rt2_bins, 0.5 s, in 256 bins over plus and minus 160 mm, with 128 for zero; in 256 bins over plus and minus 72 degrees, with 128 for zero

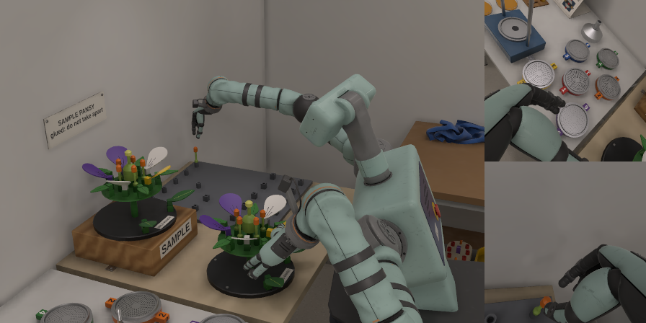R 742 -532 900, 19 17 -97, 60 -80 -2, 14, tips 13 21 104, 13 58 106, 6 37 63. L 330 352 1038, 36 -80 -48, -51 -60 62, 81, tips 13 10 103, 18 -89 104, 3 -89 105. Base. Camera 119 1372 1680, 22 -89 -41, -97 -23 -3

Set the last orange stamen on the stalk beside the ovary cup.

0 133 119 110 128 128 123 211 128 128 128 128 128 128 128 128 128 128 128 128 128 128 128 0 128 128 128 128 128 128 128 128 128 128 128 128
